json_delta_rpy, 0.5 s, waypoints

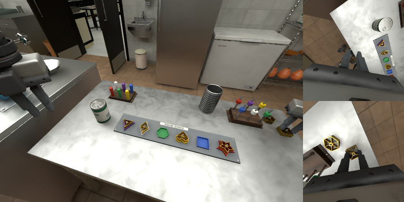R 438 -541 33, 0 0 -100, -48 -88 0, 26. L 315 285 233, 0 0 -100, 59 -81 0, 20. Base. Head 3 43. Camera 123 4 451, 73 4 -68, 5 -100 0

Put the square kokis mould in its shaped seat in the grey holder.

{"right": {"position": {"x": 0.0, "y": 1.0, "z": 10.0}, "grip": 0.00}}
